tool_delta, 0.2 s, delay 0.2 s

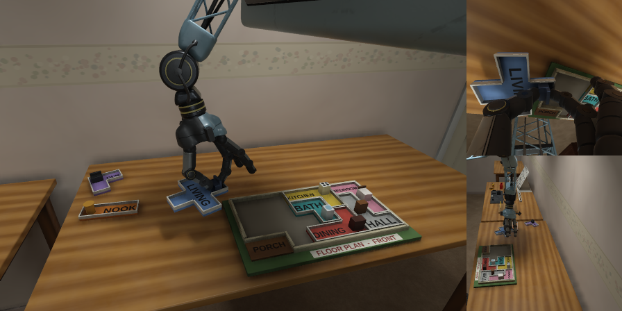R -44 374 579, 25 97 -7, 83 -18 53, 13, tips 0 -20 174, 30 95 176, 0 16 176, -30 96 176. Camera 491, 1 47 88, 100 -1 0

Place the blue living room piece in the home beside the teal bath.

R458562517488511436487t500527487i500500500m500460477r500500500
